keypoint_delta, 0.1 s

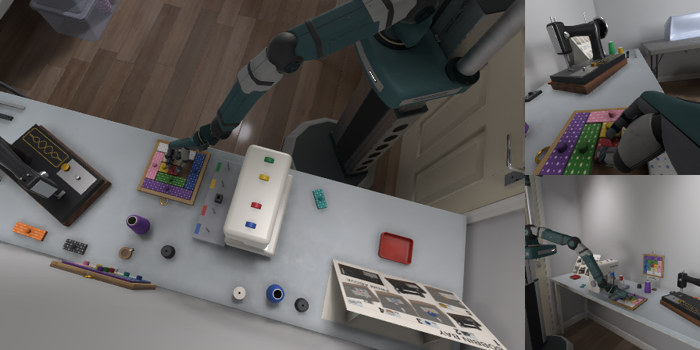R -266 1108 410, -34 64 -69, -89 2 46, 9, tips 15 30 124, 15 62 126, 7 45 63. Base. Camera 1141, 5 94 33, 100 -5 0

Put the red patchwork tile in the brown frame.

R500500500506500497494500503t500497500i499505500m499500506 B500500500
